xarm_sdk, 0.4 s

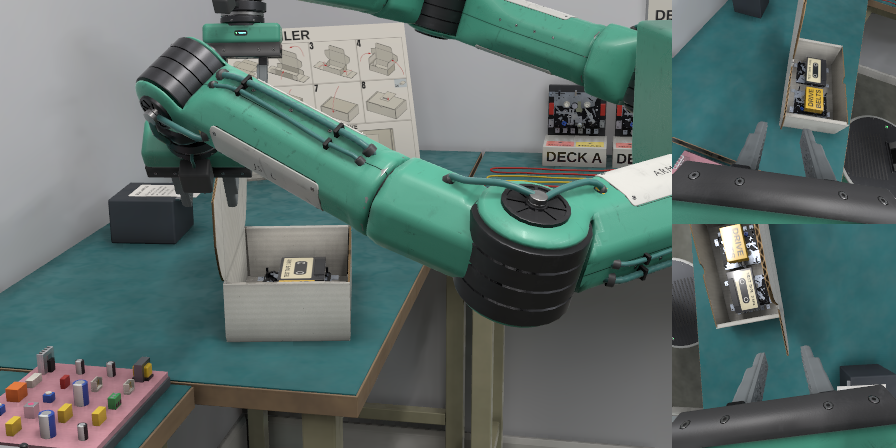R 693 -241 243, 1 20 -98, 100 -2 1, 40. L 702 148 214, 0 -71 -70, -100 2 -2, 40. Base. Camera 549 1372 524, 1 -96 -27, -100 0 -2
right.set_servo_cartesian([693.4, -240.8, 243.3, 179.6, -11.6, 88.9])
right.set_gripper_position(309)
left.set_servo_cartesian([701.6, 148.3, 213.9, -178.6, -45.2, -92.1])
left.set_gripper_position(308)
base.move(0.0, 0.0, 0.0)

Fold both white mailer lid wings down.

right.set_servo_cartesian([693.2, -236.5, 219.4, 179.6, -11.1, 88.9])
right.set_gripper_position(185)
left.set_servo_cartesian([700.3, 131.3, 196.8, -178.0, -45.1, -92.6])
left.set_gripper_position(184)
